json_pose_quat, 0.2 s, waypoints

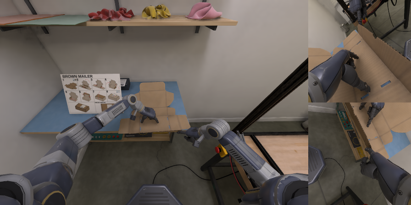R 374 -224 826, -21 -15 -96, 78 56 -26, 0, tips 24 84 87, 27 143 97, 5 40 64, -10 37 59, -21 37 54. L 537 27 813, 1 -1 -100, 1 100 -1, 71, tips 15 13 123, 15 -102 125, 6 -44 74, -10 -40 66, -21 -39 60. Base. Head 0 45. Camera 113 -2 1439, 71 0 -71, 0 -100 0
{"right": {"position": [0.374, -0.224, 0.826], "rotation": [0.061, -0.452, -0.882, 0.118], "gripper": 0.000, "thumb": [0.024, 0.084, 0.087], "index": [0.027, 0.143, 0.097], "middle": [0.005, 0.040, 0.064], "ring": [-0.010, 0.037, 0.059], "little": [-0.021, 0.037, 0.054]}, "left": {"position": [0.537, 0.027, 0.813], "rotation": [0.004, 0.003, 1.000, -0.005], "gripper": 0.071, "thumb": [0.015, 0.013, 0.123], "index": [0.015, -0.102, 0.125], "middle": [0.006, -0.044, 0.074], "ring": [-0.010, -0.040, 0.066], "little": [-0.021, -0.039, 0.060]}, "base": [0.000, 0.000, 0.000], "head": [-0.002, 0.786]}

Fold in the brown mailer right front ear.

{"right": {"position": [0.404, -0.229, 0.834], "rotation": [0.065, -0.406, -0.900, 0.145], "index": [0.027, 0.144, 0.096], "ring": [-0.010, 0.038, 0.059], "little": [-0.021, 0.037, 0.055]}, "left": {"position": [0.536, 0.029, 0.806], "rotation": [0.001, 0.002, 1.000, 0.001], "gripper": 0.056, "thumb": [0.019, 0.006, 0.125], "index": [0.016, -0.092, 0.127], "middle": [0.006, -0.043, 0.074], "ring": [-0.010, -0.040, 0.065]}, "head": [-0.004, 0.786]}
